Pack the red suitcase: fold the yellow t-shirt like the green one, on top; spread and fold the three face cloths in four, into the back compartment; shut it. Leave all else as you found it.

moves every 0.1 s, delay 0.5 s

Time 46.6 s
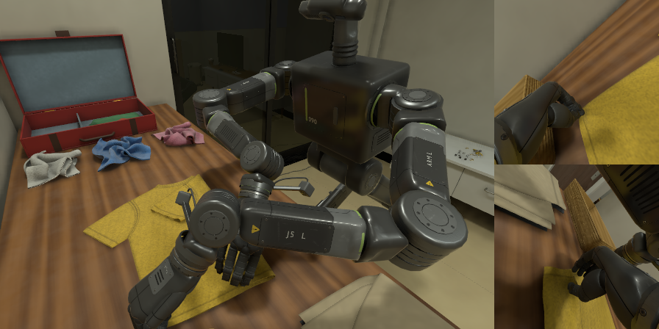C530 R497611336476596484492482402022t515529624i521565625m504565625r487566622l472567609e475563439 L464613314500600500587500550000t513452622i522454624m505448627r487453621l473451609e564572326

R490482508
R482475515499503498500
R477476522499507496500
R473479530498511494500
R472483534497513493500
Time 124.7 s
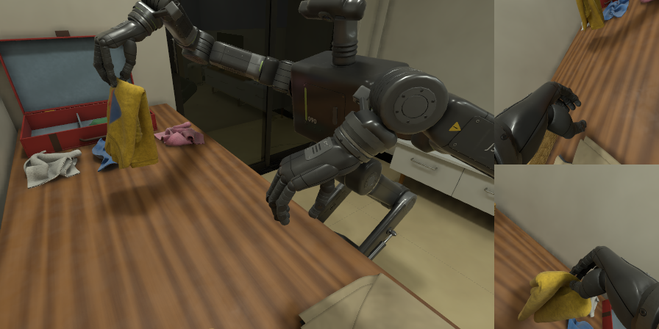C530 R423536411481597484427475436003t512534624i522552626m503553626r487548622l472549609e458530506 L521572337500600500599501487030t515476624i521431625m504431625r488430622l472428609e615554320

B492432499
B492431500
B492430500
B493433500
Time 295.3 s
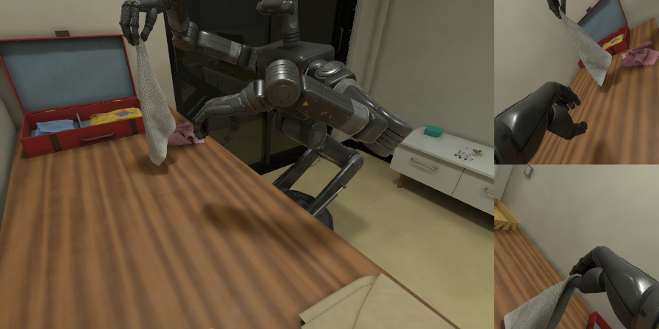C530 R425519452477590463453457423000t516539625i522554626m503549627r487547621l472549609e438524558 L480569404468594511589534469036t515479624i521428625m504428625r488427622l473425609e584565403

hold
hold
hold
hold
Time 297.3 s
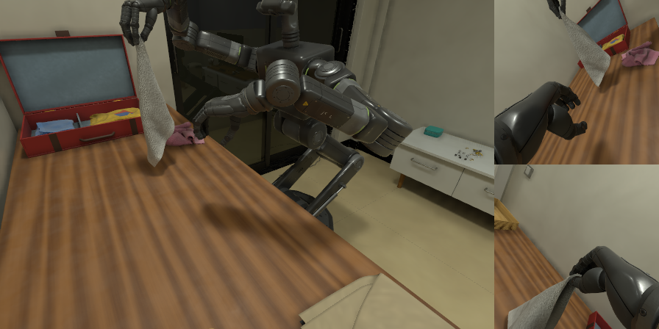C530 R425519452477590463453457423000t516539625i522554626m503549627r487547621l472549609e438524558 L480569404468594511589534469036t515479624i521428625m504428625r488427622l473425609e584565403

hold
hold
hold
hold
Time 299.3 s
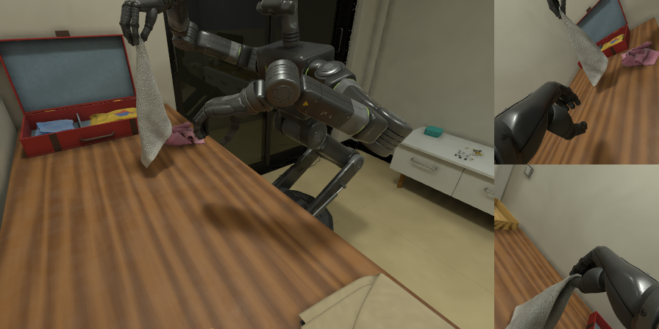C530 R425519452477590463453457423000t516539625i522554626m503549627r487547621l472549609e438524558 L480569404468594511589534469036t515479624i521428625m504428625r488427622l473425609e584565403

hold
hold
hold
hold
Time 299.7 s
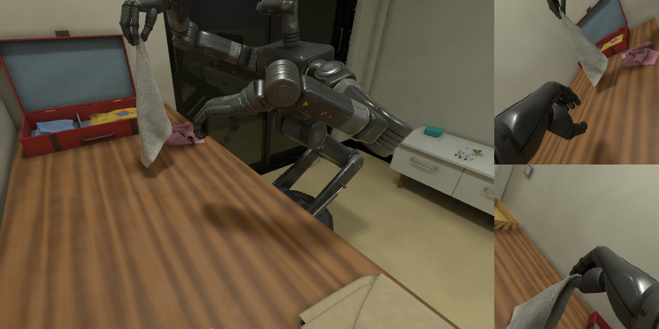C530 R425519452477590463453457423000t516539625i522554626m503549627r487547621l472549609e438524558 L480569404468594511589534469036t515479624i521428625m504428625r488427622l473425609e584565403

hold
hold
hold
hold
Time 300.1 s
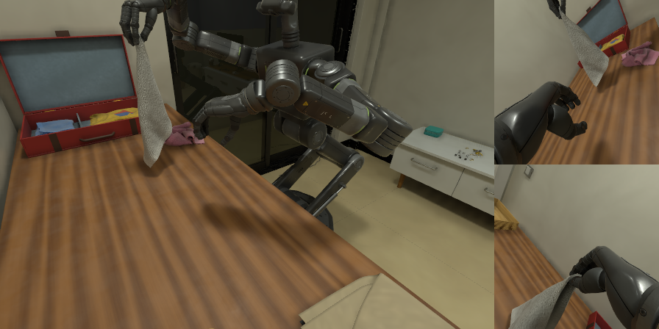C530 R425519452477590463453457423000t516539625i522554626m503549627r487547621l472549609e438524558 L480569404468594511589534469036t515479624i521428625m504428625r488427622l473425609e584565403

hold
hold
hold
hold
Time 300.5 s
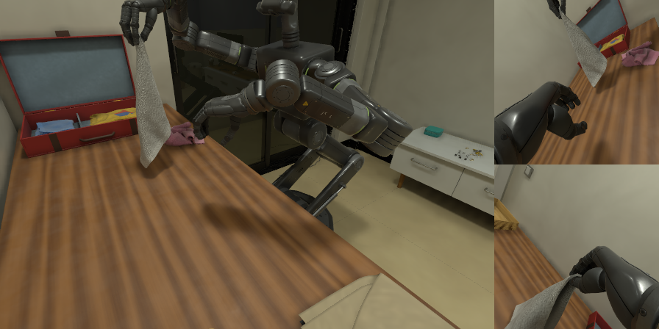C530 R425519452477590463453457423000t516539625i522554626m503549627r487547621l472549609e438524558 L480569404468594511589534469036t515479624i521428625m504428625r488427622l473425609e584565403

hold
hold
hold
hold
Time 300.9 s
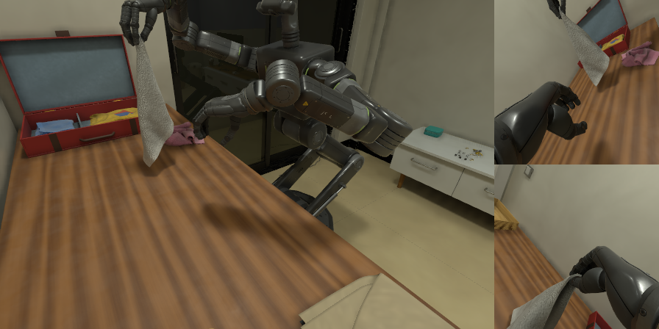C530 R425519452477590463453457423000t516539625i522554626m503549627r487547621l472549609e438524558 L480569404468594511589534469036t515479624i521428625m504428625r488427622l473425609e584565403

hold
hold
hold
hold
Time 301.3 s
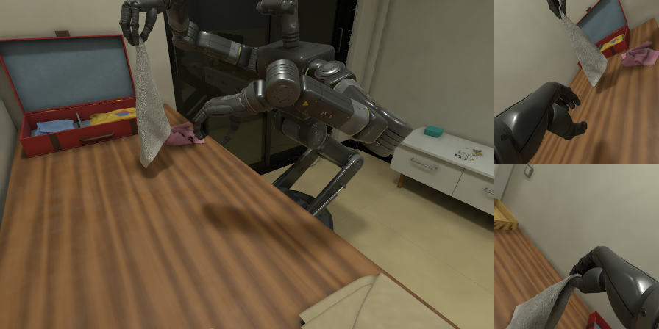C530 R425519452477590463453457423000t516539625i522554626m503549627r487547621l472549609e438524558 L480569404468594511589534469036t515479624i521428625m504428625r488427622l473425609e584565403

hold
hold
hold
hold
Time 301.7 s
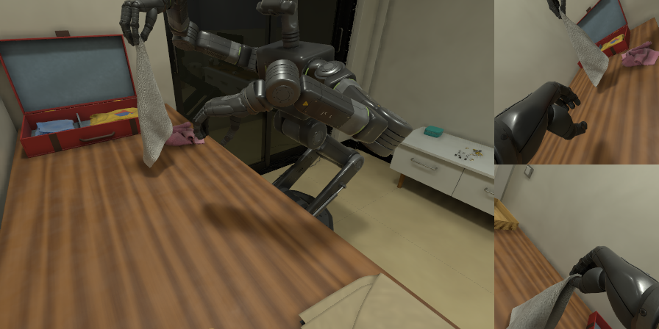C530 R425519452477590463453457423000t516539625i522554626m503549627r487547621l472549609e438524558 L480569404468594511589534469036t515479624i521428625m504428625r488427622l473425609e584565403

hold
hold
hold
hold
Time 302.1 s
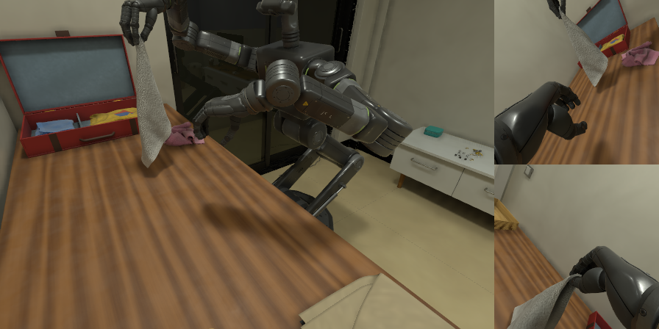C530 R425519452477590463453457423000t516539625i522554626m503549627r487547621l472549609e438524558 L480569404468594511589534469036t515479624i521428625m504428625r488427622l473425609e584565403

hold
hold
hold
hold
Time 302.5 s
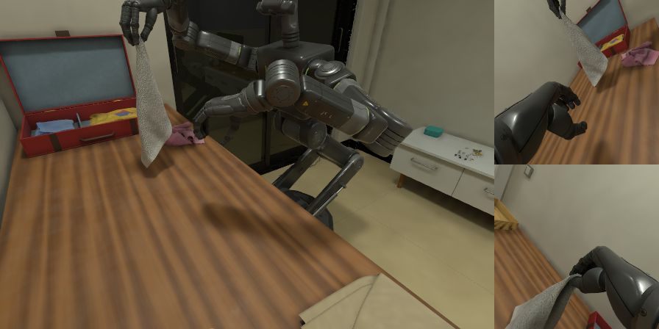C530 R425519452477590463453457423000t516539625i522554626m503549627r487547621l472549609e438524558 L480569404468594511589534469036t515479624i521428625m504428625r488427622l473425609e584565403

hold
hold
hold
hold
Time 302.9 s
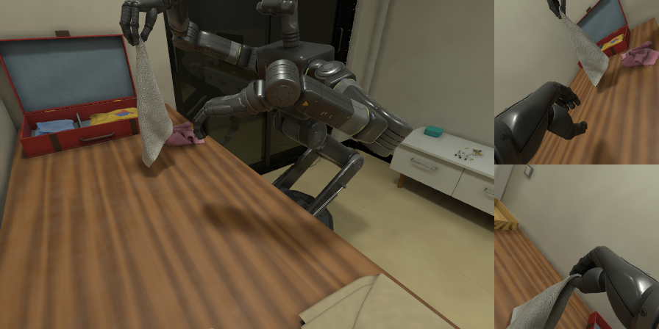C530 R425519452477590463453457423000t516539625i522554626m503549627r487547621l472549609e438524558 L480569404468594511589534469036t515479624i521428625m504428625r488427622l473425609e584565403

hold
hold
hold
hold
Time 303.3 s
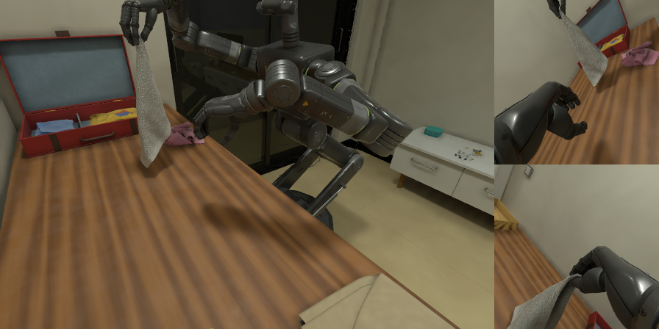C530 R425519452477590463453457423000t516539625i522554626m503549627r487547621l472549609e438524558 L480569404468594511589534469036t515479624i521428625m504428625r488427622l473425609e584565403

hold
R503499503500497500500 L497498500501500499500
R505499505500493500500 L494498498503501497500
R508499506500488500500 L490497496505501495500
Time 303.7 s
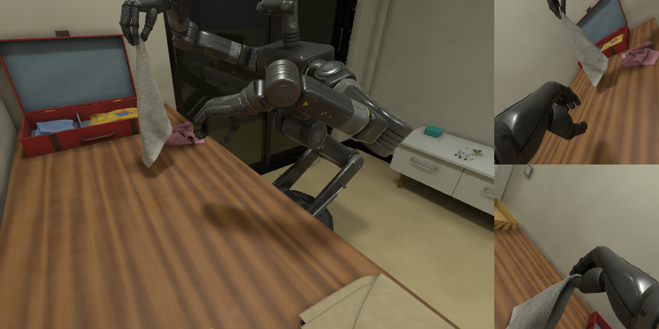C530 R425519452477590463453457423000t516539625i522554626m503549627r487547621l472549609e438524558 L480569404468594511589534469036t515479624i521428625m504428625r488427622l473425609e584565403

R510499507500486500500 L488497495506502494500
R512499507500484500500 L486497496507502494500
R512499508500484500500 L486497497507502493500
R512499508500484500500 L487497499507501493500
R513499508500484500500 L487497500507501494500
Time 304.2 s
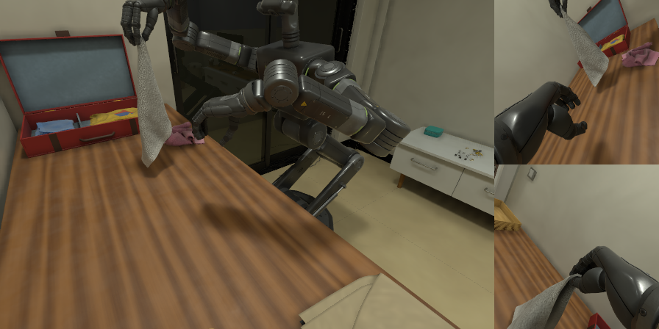C530 R426519453479590463456457421000t516539625i522554626m503549627r487547621l472549609e437525559 L479569403469594513589534470036t515479624i521428625m504428625r488427622l473425609e582565403

R513499507500484500500 L487498501507502494500
R512499507500484500500 L487497501507502494500
R511499507500484500500 L487498502507502493500
R511500507500484499500 L488499504507501494500
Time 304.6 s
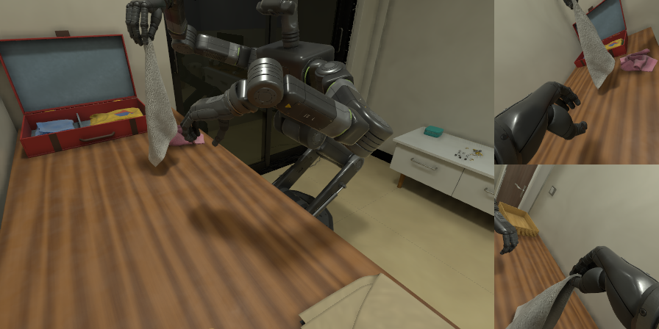C530 R431519455486590459473457414000t516539625i522554626m503549627r487547621l472549609e435529561 L474568401478595523591529470036t515479624i521428625m504428625r488427622l473425609e571565402

R512499507501484499500 L487499506507501494500
R513499507501484500500 L487499508507501494500
R513499507500484500500e500504494 L485499511507501494500
R512500507500484500500e500504494 L484500513507501495500
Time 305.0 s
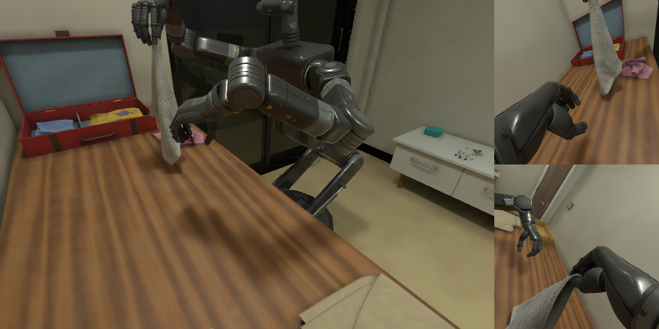C530 R436519457495590457493457410000t516539625i522554626m503549626r487547621l472549609e434532562 L469568401487594533593523470036t515479624i521428625m504428625r488427622l473425609e560563403

R511499507500484500500e501504492 L484500515507500495500
R512498507500483500500 L483500517507500495500
R513499507500484500500 L484500518507500495500
R513500507501484500500 L484501518506501496500
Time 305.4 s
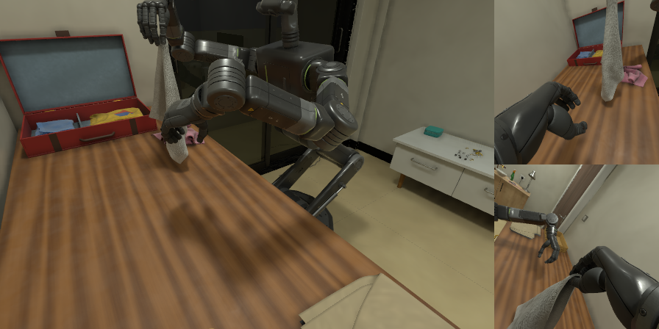C530 R440519459504591458510458410000t516539625i522554626m503549626r487547621l472549609e434535560 L465568403494591541594519471036t515479624i521428625m504428625r488427622l473425609e551561404

R512500506501484500500 L485501518506501496500
R512499506500484500500 L485500519505501496500
R512500506500484500500 L485501519505500496500
R512499507500484500500 L485500519505500497500
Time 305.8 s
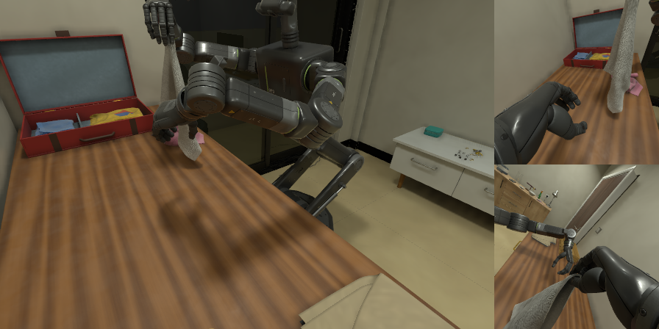C530 R445519461514591460532458415000t517539625i522554626m503549626r487547621l472549609e434537558 L458568409502586551595514472036t515479624i521428625m504428625r488427622l473425609e543560407

R513499507501484500500 L485501519505500497500e485497509
R513499506501484500500 L486501519505500497500
R513499506500484500500 L487500519504500497500
R513500506500484500500 L487501520505501497500
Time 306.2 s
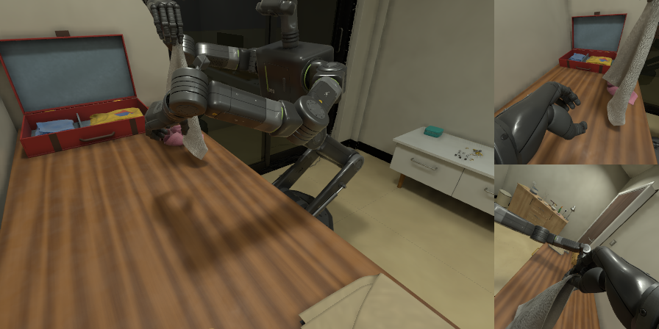C530 R451520463522591465550458424000t517540625i522554626m503548626r487547621l472549609e435538553 L452569416508581558595511472036t515479624i521428625m504428625r488427622l473425609e535560410

R512500506500484500500 L487501520504501497500
R512499506501484500500 L487501520504500497500
R510499505501487500500 L490501517503500498500
R508499504500492500500 L494501512503500499500
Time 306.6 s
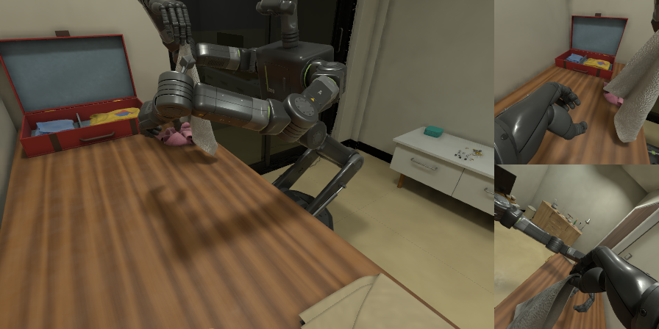C530 R456520466529591471565459436000t517540625i522554626m503548626r487547621l472549609e437538548 L446569423512576564596508472036t515479624i521428625m504428625r488427622l473425609e530560413

R505499503500496500500 L497499507
hold
hold
hold
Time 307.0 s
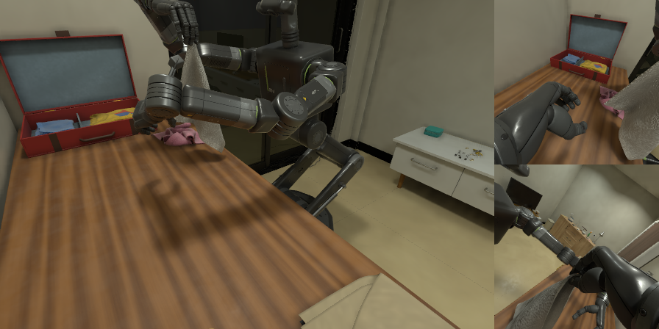C530 R460520468535591478577459452000t517540625i522554626m503548626r487547621l472549609e440537541 L440570431516572568596506472036t515479624i521428625m504428625r488427622l473425609e524560417

hold
hold
hold
hold
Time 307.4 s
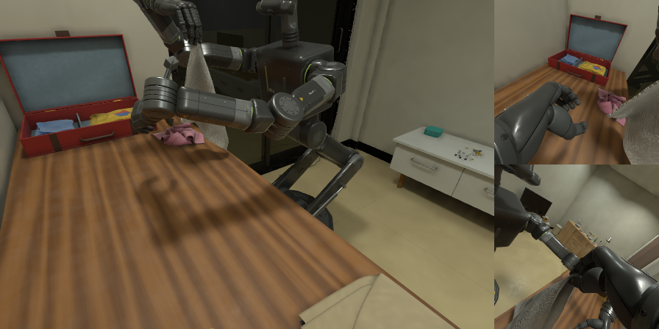C530 R462520469537591482581459458000t517540625i522554626m503548626r487547621l472549609e441537539 L438570433517569570596505472036t515479624i521428625m504428625r488427622l473425609e522561419

hold
hold
hold
hold
